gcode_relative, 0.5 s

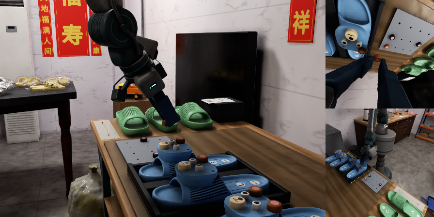R 418 455 138, 40 43 -81, -47 85 22, 17. Camera 489 -287 322, -11 97 -22, 99 11 0

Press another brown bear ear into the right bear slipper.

G91 G1 X45.7 Y-53.4 Z-9.5 A0.6 B0.1 C0.0 S14.1
